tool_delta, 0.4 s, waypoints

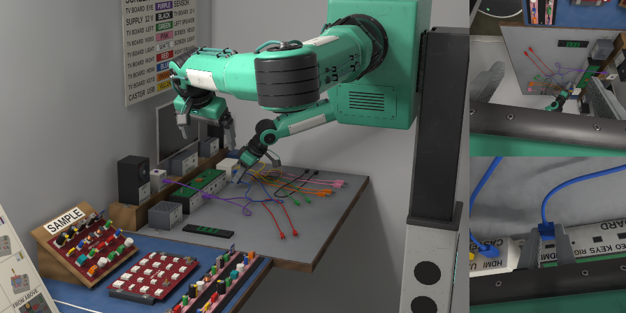R 17 761 2265, -47 86 19, -36 0 -93, 19. L -56 414 1522, 16 86 48, -88 -9 46, 110. Base. Camera 803, 0 29 96, 100 -1 0

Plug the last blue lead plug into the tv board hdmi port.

R491499504500500500481 L500500500500500500500 B500500500
